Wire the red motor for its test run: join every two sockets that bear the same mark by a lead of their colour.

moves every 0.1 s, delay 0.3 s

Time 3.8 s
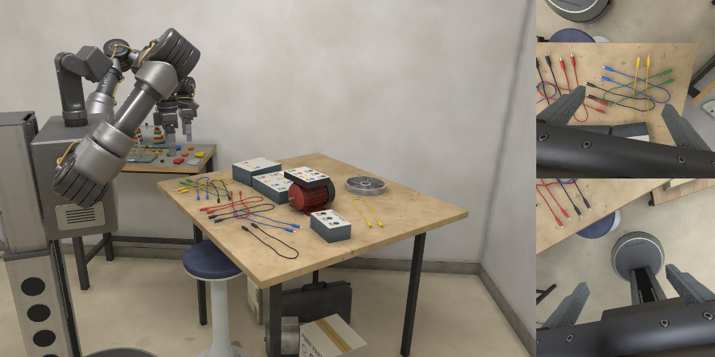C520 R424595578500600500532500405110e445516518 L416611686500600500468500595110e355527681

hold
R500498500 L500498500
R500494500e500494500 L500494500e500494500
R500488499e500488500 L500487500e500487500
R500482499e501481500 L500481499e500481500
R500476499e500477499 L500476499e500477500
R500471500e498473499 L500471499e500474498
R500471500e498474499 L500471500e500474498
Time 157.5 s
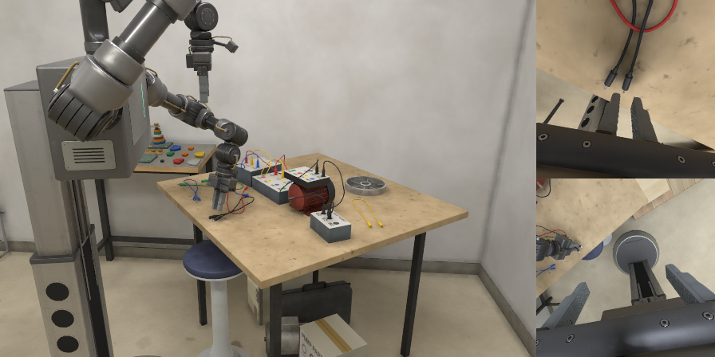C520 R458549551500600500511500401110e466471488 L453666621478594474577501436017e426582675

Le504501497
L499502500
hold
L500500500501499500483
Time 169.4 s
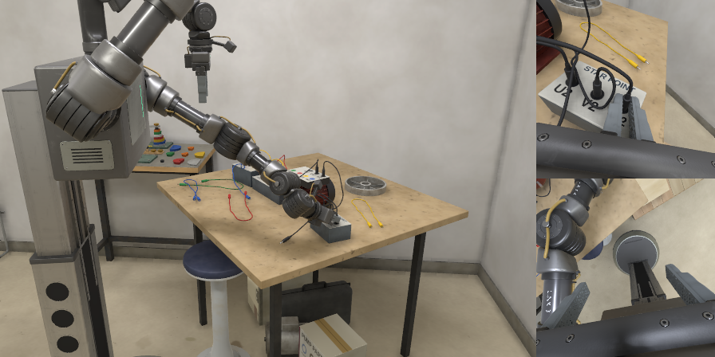C520 R457549551500600500511500401110e466471488 L562658583566551555564500423014e474590593

L492485494498501501500
L487472490497503501500
L486461488496508498500
L486459488495513493500
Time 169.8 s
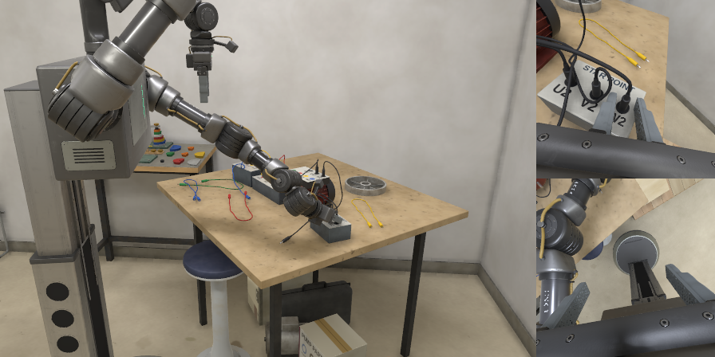C520 R458549551500600500510500401110e466471488 L562657583566553554564500423026e474590594

L487463491494516491500
L487468493492518493500
L488473495491518496500
L488474496490518498500
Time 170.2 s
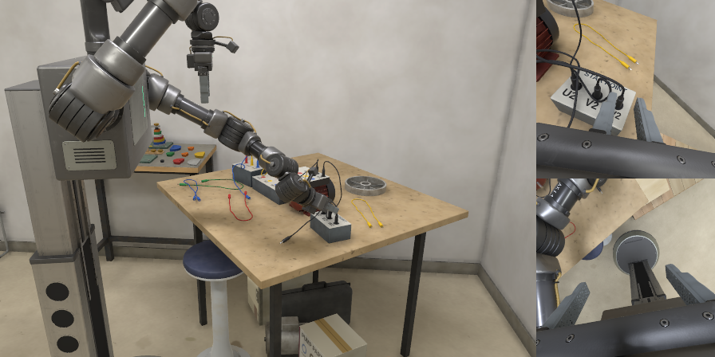C520 R458549551500600500511500401110e466471488 L558645579572553545556494417026e474587610

L485476497489518500500
L481479498489518503500
L476489500489517507500
L474499501490516510500
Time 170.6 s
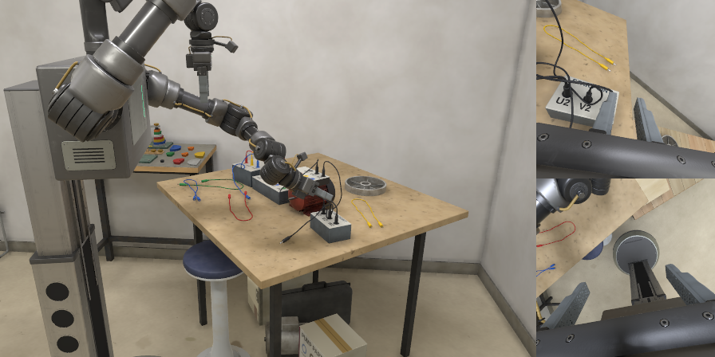C520 R458549551500600500511500401110e466471488 L553633577583551521535481408026e473578628

L473510501491514513500
L473516501492513515500
L474520501493510517500
L477520502494508518500
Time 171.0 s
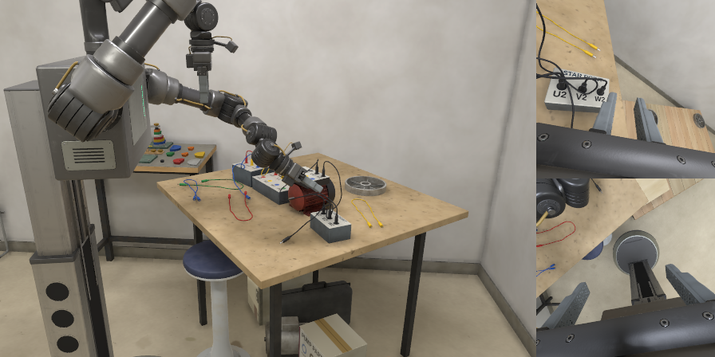C520 R458549551500600500511500401110e466471488 L544628576581558494516469406026e468572645

L479520501495505520500
L481519501496503521500
L482518501497500521500
L484517501499498521500
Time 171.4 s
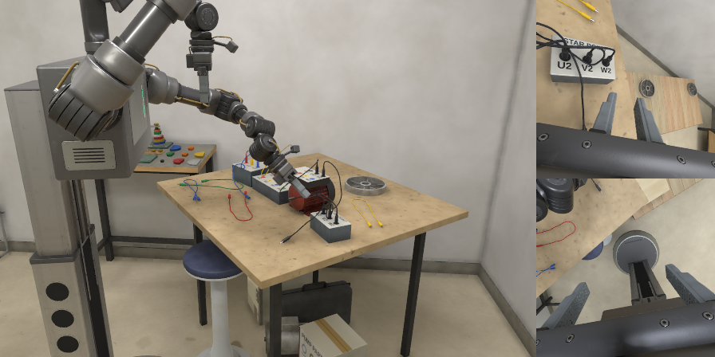C520 R458549551500600500511500401110e466471488 L535635577565572477509462408026e464571651

L485517501500496520500
L487516501501495520500
L488516501503493520500
L489516500504492519500
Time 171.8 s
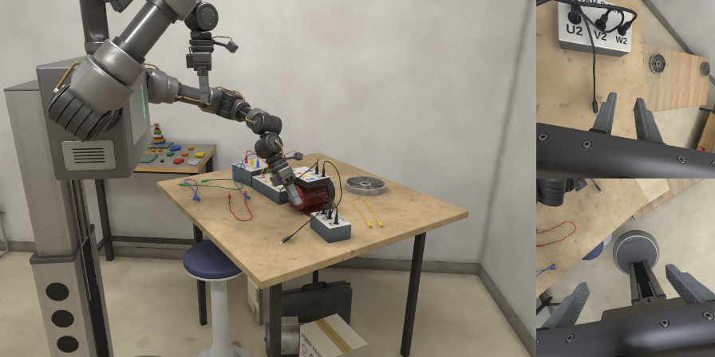C520 R458549551500600500511500401110e466471488 L528642577543586473519462410026e466569649

L491517500505490518500
L492519500506490517500
L493520500508489516500
L493521500509489515500
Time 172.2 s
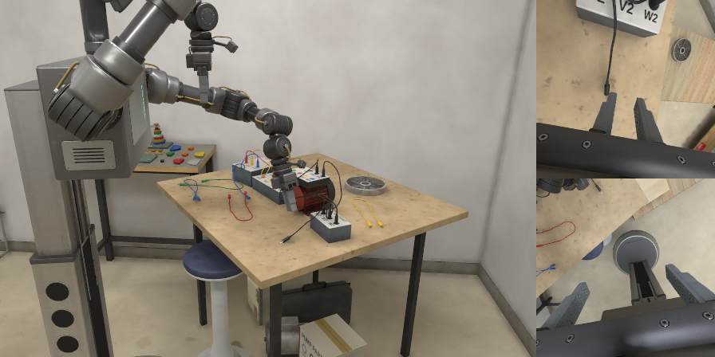C520 R458549551500600500511500401110e466471488 L523648578521595478536471411026e472569640

L495523500509491512500
L497524500508493510500
L499517499
L500507500
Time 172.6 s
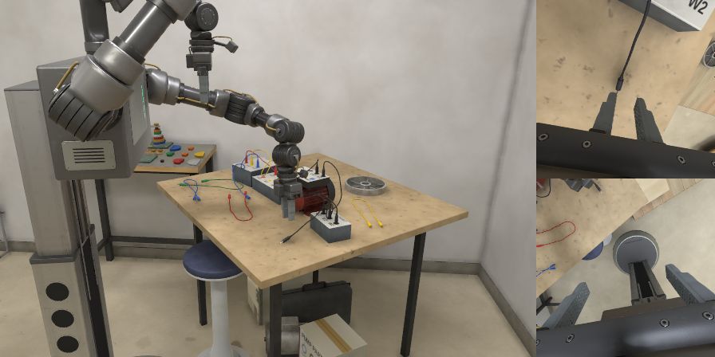C520 R458549551500600500511500401110e466471488 L520656578502599488553489416026e478570626

hold
hold
L500513500502503498500
L500525499503506496500
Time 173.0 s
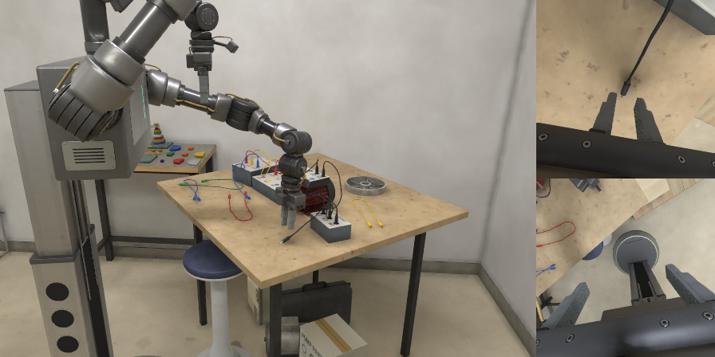C520 R458549551500600500511500401110e466471488 L519663578493600495559500419026e480572616

L499532499504506496500
L500526500502504497500
L500516500
hold
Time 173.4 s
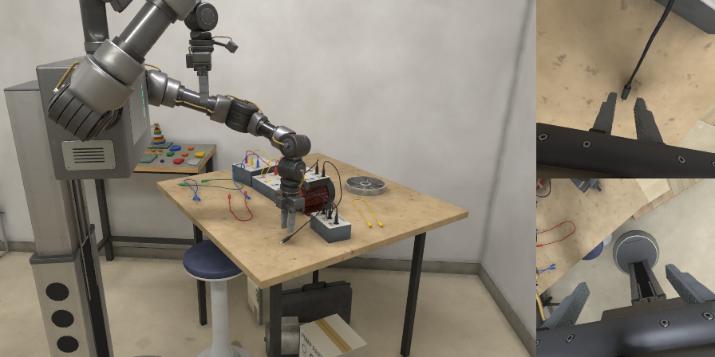C520 R458549551500600500511500401110e466471488 L519667578495600497556500417026e479574614

hold
L500499500500500499474
hold
L500500500500500500500
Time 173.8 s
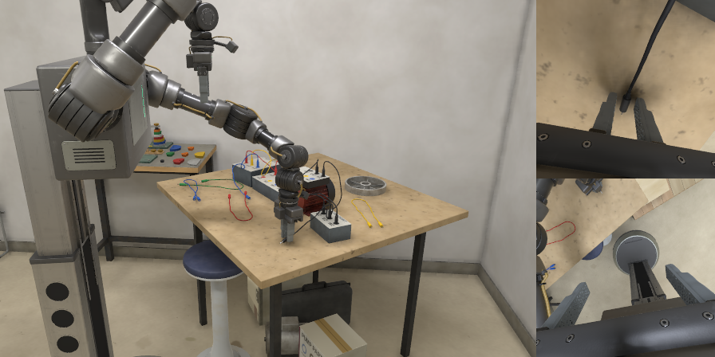C520 R458549551500600500511500401110e466471488 L519674578498600499553500415026e478578612

hold
L500497500
L500483502499502499500
L501466506498504497500
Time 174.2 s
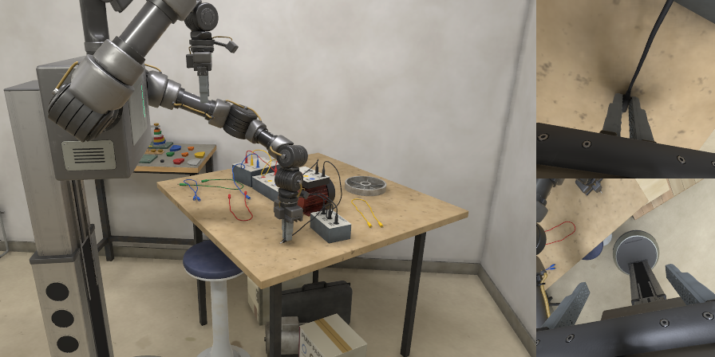C520 R458549551500600500511500401110e466471488 L519674578498600499553500415011e478578613

L503453513496507494500
L504450520494510491500e493470554
L506451525492513489500
L506455527492514488500
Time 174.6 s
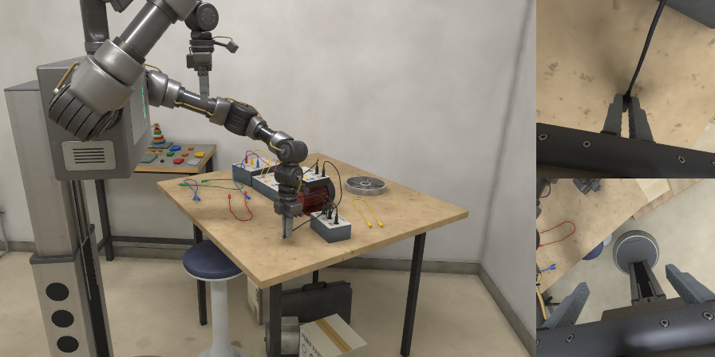C520 R458549551500600500511500401110e466471488 L519668578500600498550498414010e479575617

L507459528493514488500
L509461530493514487500
L510464531494513487500
L511466532494513486500
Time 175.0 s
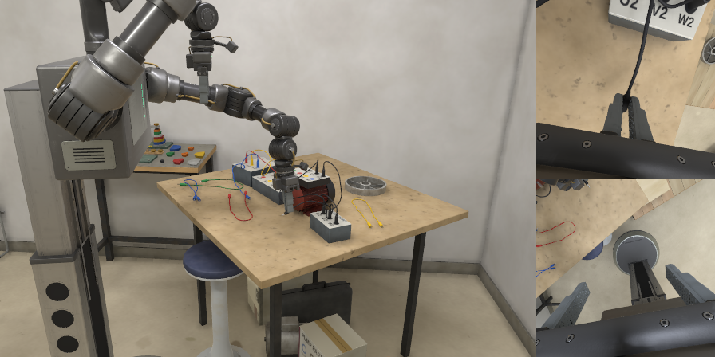C520 R458549551500600500511500401110e466471488 L521649587513598488535484408010e474564638

L512467532495513485500
L513468534495513485500
L514469534496512485500
L514470535496512484500
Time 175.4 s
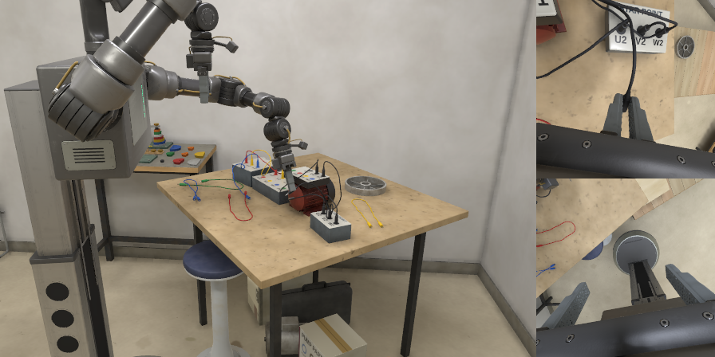C520 R458549551500600500511500401110e466471488 L525635599527594477514473405010e464557656

L515470535497512483500
L516471536497511483500
L517472538498511483500
L518473539498510483500
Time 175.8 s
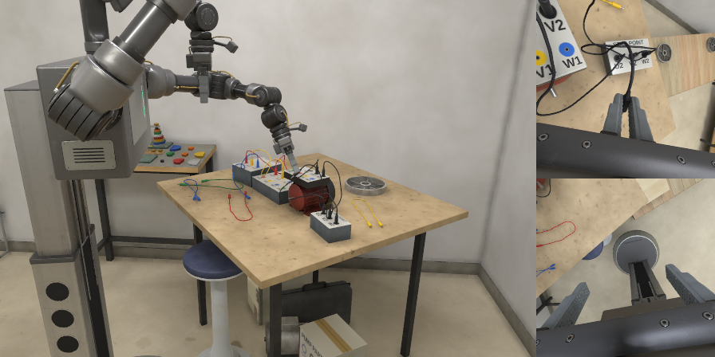C520 R458549551500600500511500401110e466471488 L530623612540585466492467406010e451554669

L519473539499510483500
L519474539499510482500
L520475541500509481500
L521477542500508481500
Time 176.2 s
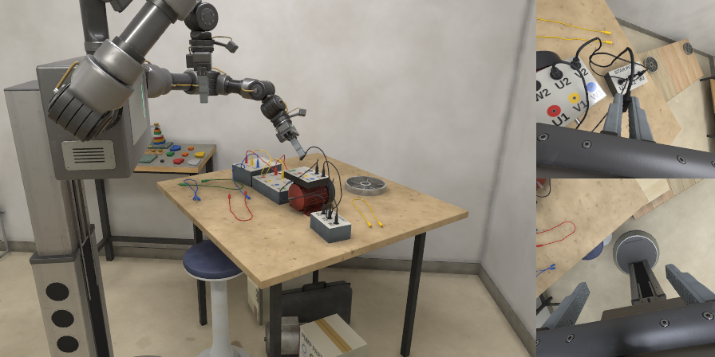C520 R458549551500600500511500401110e466471488 L536612627553573457470468410010e441552677

L521478542500508482500
L521481542500507481500
L519486541501506481500
L515494537501506481500
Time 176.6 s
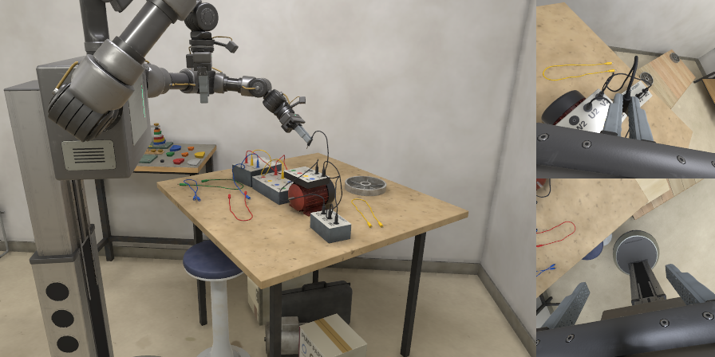C520 R458549551500600500511500401110e466471488 L544602643563559449452478415010e437551679

L499509524501505484500
L481524507501503487500
L467532492501501492500
L462532483500501496500
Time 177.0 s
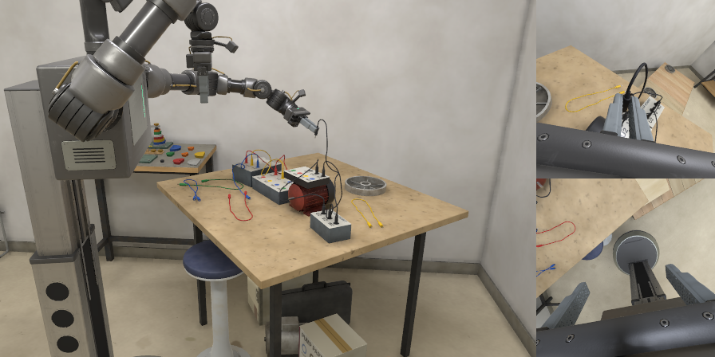C520 R458549551500600500511500401110e466471488 L551596659570543443440492420010e440553677

L466529481
L475526483
L488516490
hold
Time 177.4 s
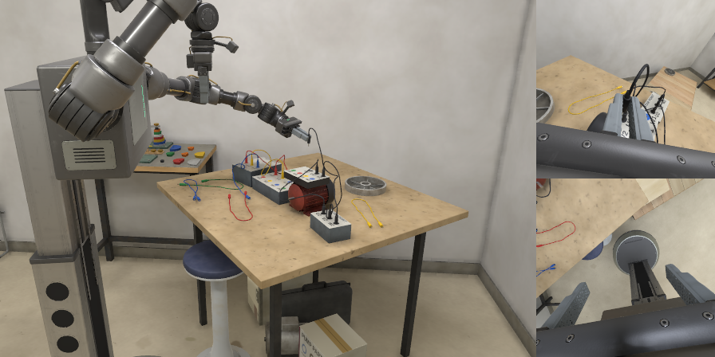C520 R458549551500600500511500401110e466471488 L541607658574535442438501422010e429561681

hold
hold
L499499500
hold
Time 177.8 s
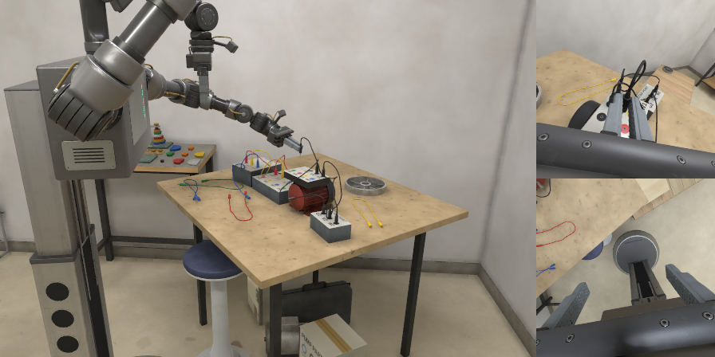C520 R458549551500600500511500401110e466471488 L535614654573534441437501422010e423564683

L502500500
L515500503
L528502505
L530512505
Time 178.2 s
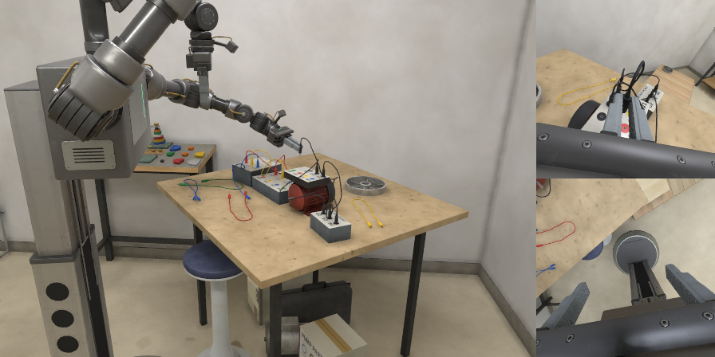C520 R458549551500600500511500401110e466471488 L535614654573534441437501422010e423564683

L523523504
L511532502
L503532501500499500500
L499525500
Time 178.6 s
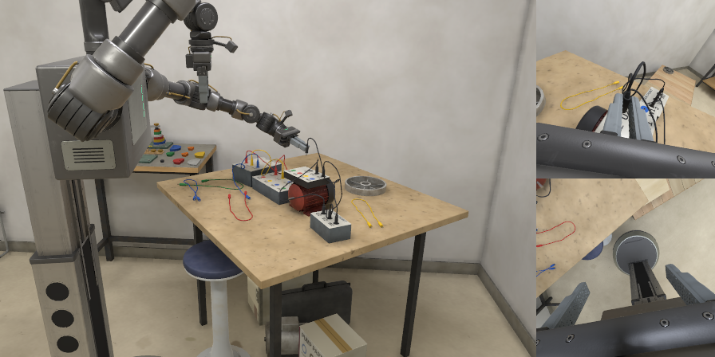C520 R458549551500600500511500401110e466471488 L543615656573534441437500423010e432566678

L500515500
L501509499
L502507498
L502506498
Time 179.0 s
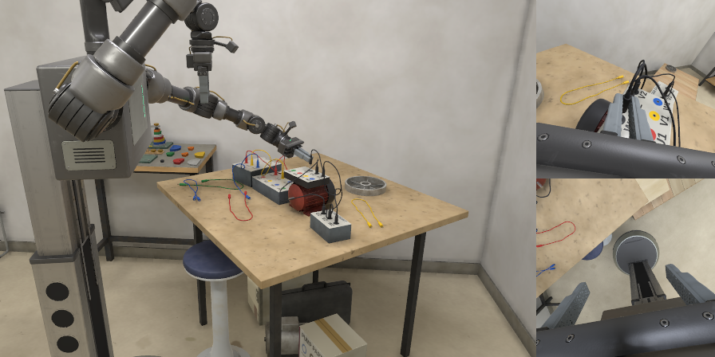C520 R458549551500600500511500401110e466471488 L545627656573534441437500422010e437573673

L501506498
L500508499
L500512499
L500517499
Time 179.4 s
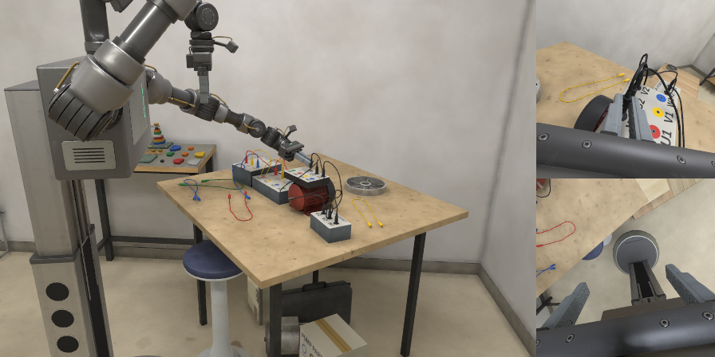C520 R458549551500600500511500401110e466471488 L546630656573534441437500422010e439575671

L500520499
L500521499
hold
hold
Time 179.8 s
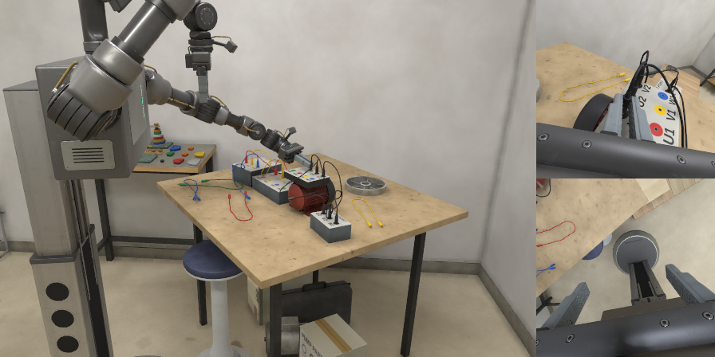C520 R457549551500600500511500401110e466471488 L546632656574533441438501422010e440577669

hold
hold
L501516499
L501518498
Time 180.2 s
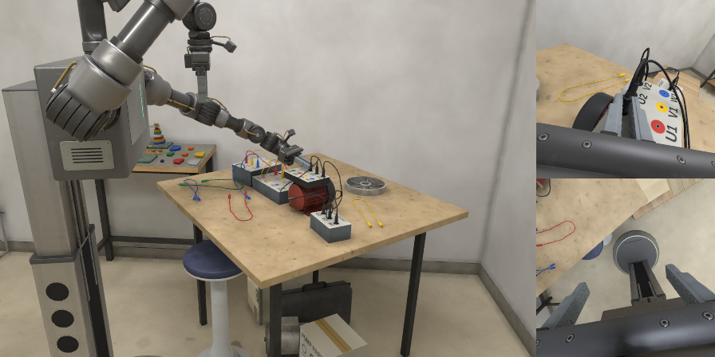C520 R457549551500600500511500401110e466471488 L546633656575531441438501422010e441579668

hold
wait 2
L501509498
L501501498501500505515
L501500498
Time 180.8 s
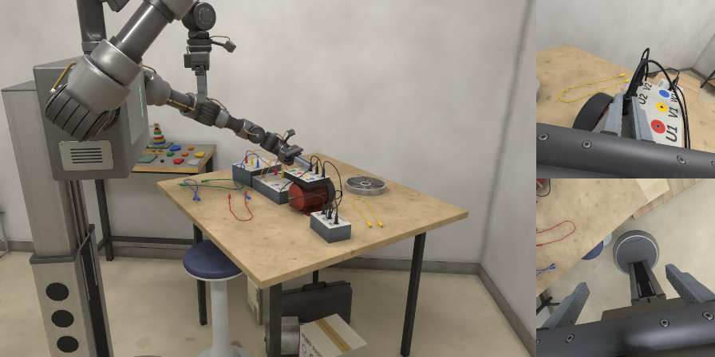C520 R457549551500600500511500401110e466471488 L546633656575531441438502422010e441580668

hold
L500499498
L498495500
L489487506501501500500
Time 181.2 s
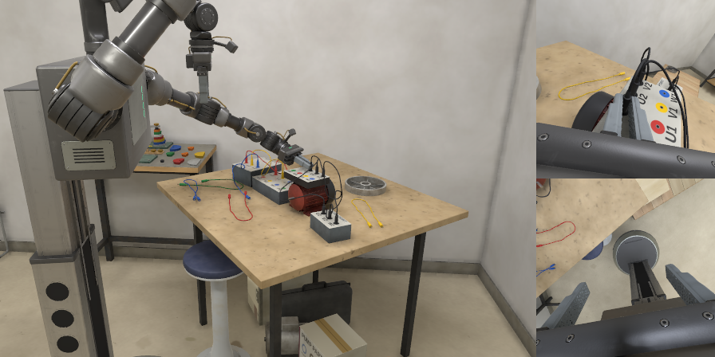C520 R458549551500600500511500401110e466471488 L546634656574533441438500422014e440578670

L479478512502502501500
L466473512506504503500
L458475504509506506503
L454485495512509507500
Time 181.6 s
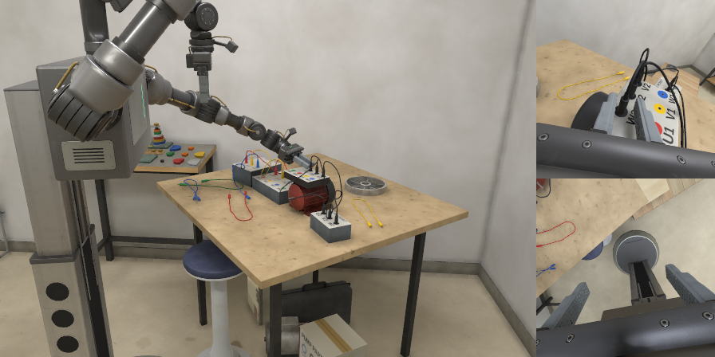C520 R458549551500600500510500401110e466471488 L545632656573534441437500422025e439576671

L454498489513510509500
L457510486513512509500
L459516485513512509500
L459522484513513509500
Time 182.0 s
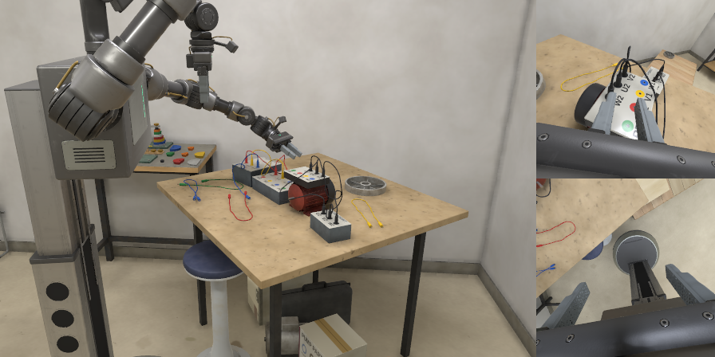C520 R458549552500600500511500401110e466471488 L530623659567545441432504427028e425563682

L459525483513513509500
L458529482512513510500e500492501
L458532482512513510500
L459537482511512509500
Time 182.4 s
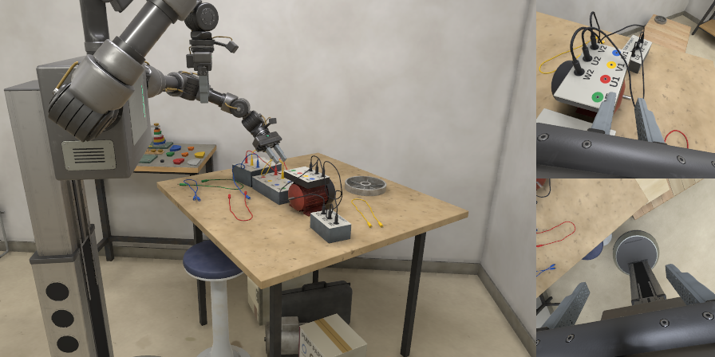C520 R458549551500600500511500401110e466471488 L514628653551563441421507439028e419556686

L461540483510512509500
L464544484508511508500
L469545486507510507500
L477543490505507505500
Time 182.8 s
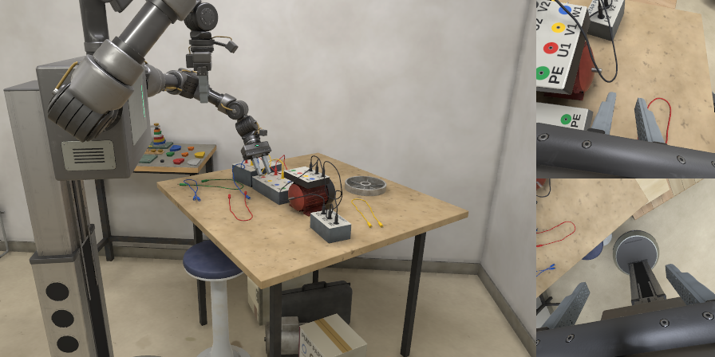C520 R458549551500600500511500401110e466471488 L498640646533577445411506454028e419554686

L486535494503504503500
L494520498
L498508499
hold
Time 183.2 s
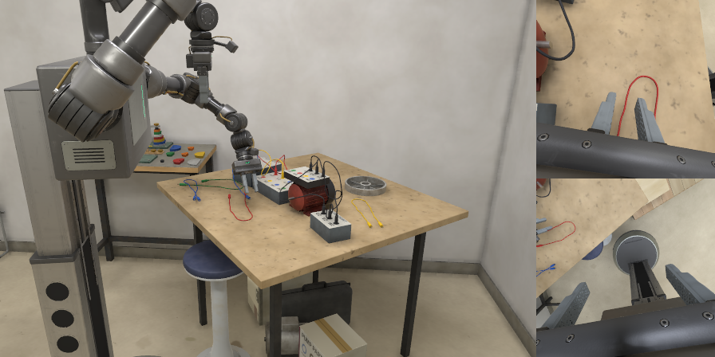C520 R458549551500600500511500401110e466471488 L485658640518584450406501467028e423560684

L500500500
hold
L502507496
L505520489
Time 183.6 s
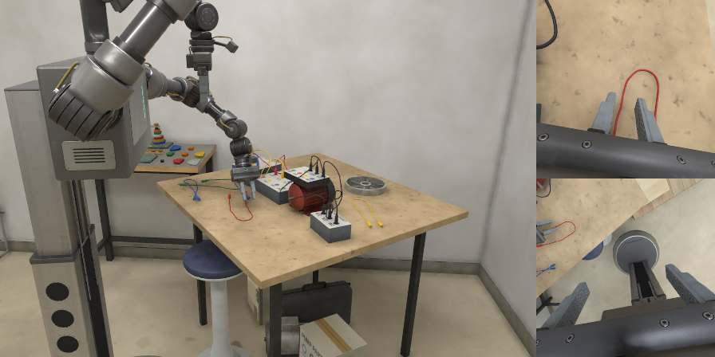C520 R458549551500600500511500401110e466471488 L484663640517585450405500468028e425562683

L505530486
L505530489
L502522495
L500511498
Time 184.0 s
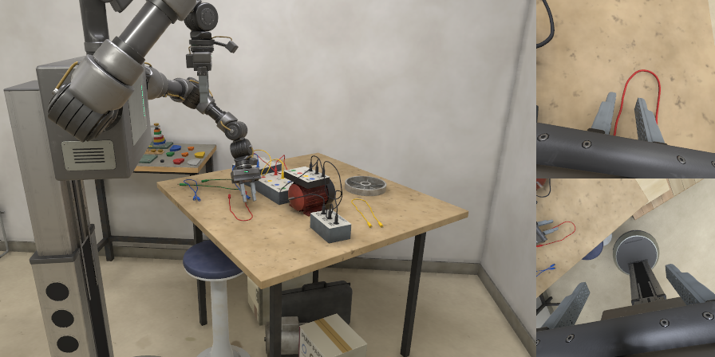C520 R458549551500600500511500401110e466471488 L485666638517585450405500468028e426564682

hold
hold
L500500500501500500472
hold
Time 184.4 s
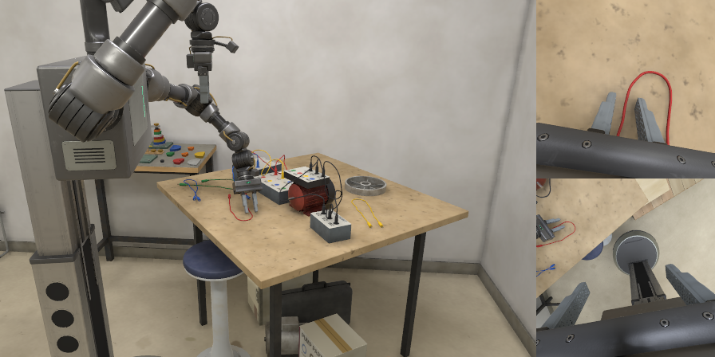C520 R458549551500600500511500401110e466471488 L486675635517585450405500468028e430570678

hold
hold
hold
hold
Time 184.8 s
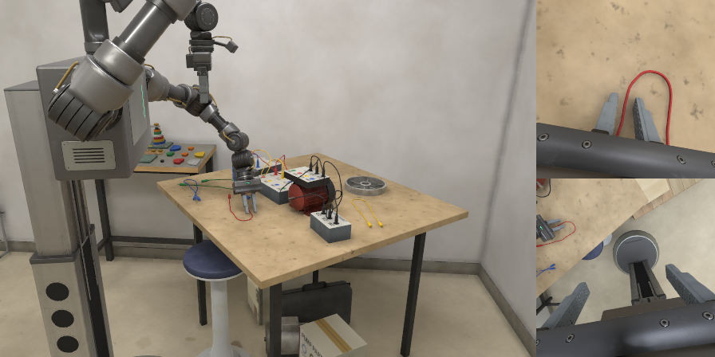C520 R458549551500600500511500401110e466471488 L486675635517585451405500468016e430570678

L501492497
L502480492
L506474482
L509479471
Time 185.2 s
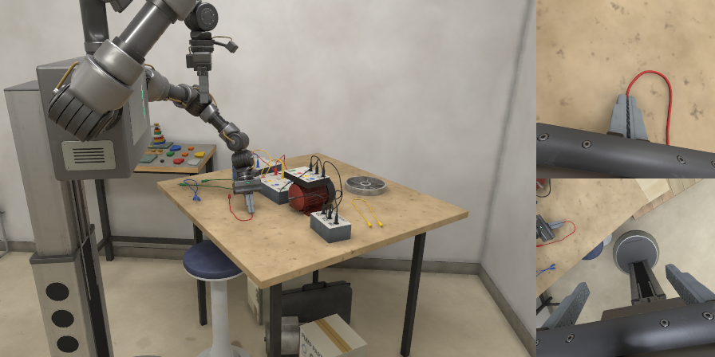C520 R458549551500600500511500401110e466471488 L486675635517585451405500468001e430570678

L512489461e516499492
L512496458e521504488
L513500457
L512501458
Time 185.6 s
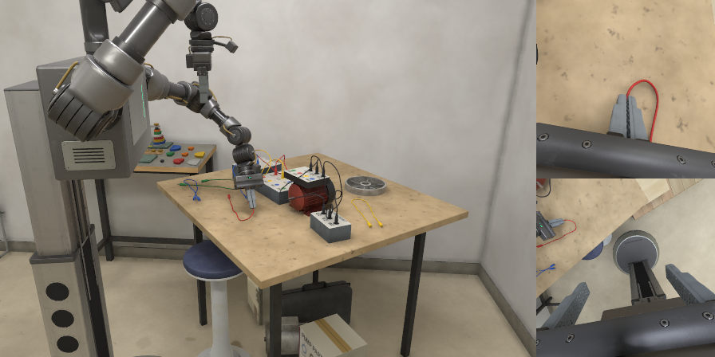C520 R458549551500600500511500401110e466471488 L488667627517585451405500468001e430567679

L512502459
L511506461
L509512468
L506519479
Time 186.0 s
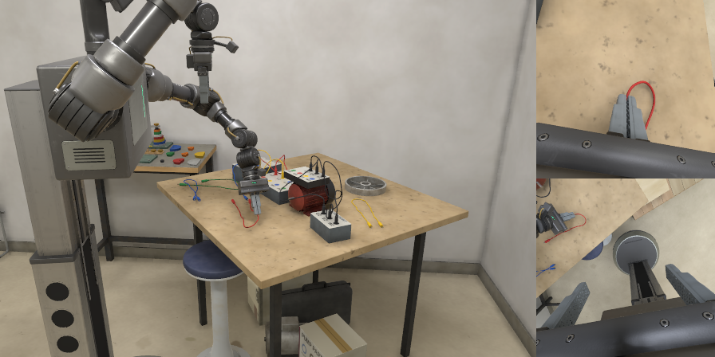C520 R458549551500600500511500401110e466471488 L493667611517586451405500468001e439569674

L503519490500500500527
hold
hold
hold
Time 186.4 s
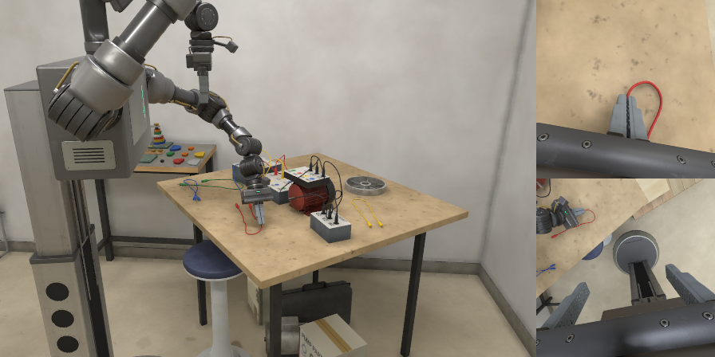C520 R458549551500600500511500401110e466471488 L497672600517586451405500468001e446575667

L500500500
hold
L500494500
L500481500
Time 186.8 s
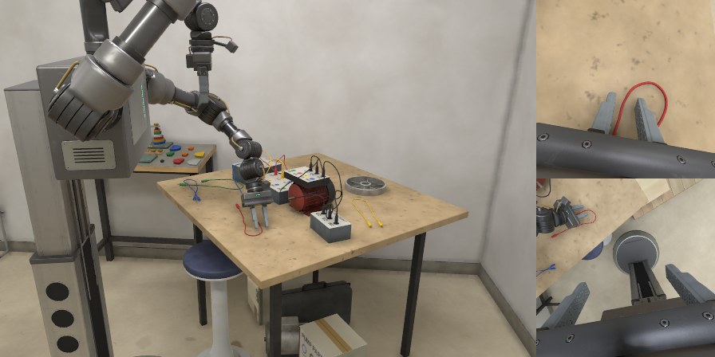C520 R458549551500600500511500401110e466471488 L497674600517585451405500468028e446577665

L500472500
L500471499
L500479500
L500489500
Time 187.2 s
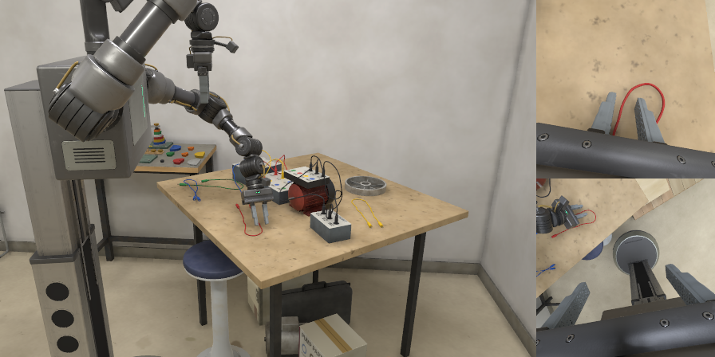C520 R458549551500600500511500401110e466471488 L497670600517585451405500468028e446575666

hold
L500500500
hold
L500499500500499500500
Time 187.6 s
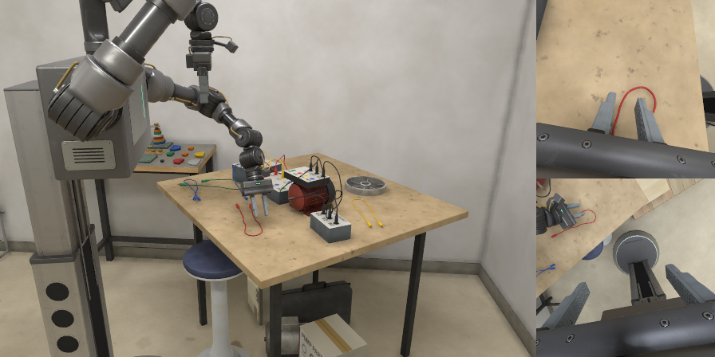C520 R458549551500600500511500401110e466471488 L497663600517586451405500468028e445571669

L499493504499495503500
L498486508498489506500
L497481512498485509500
L496480514498483510500
L497480515498482510500
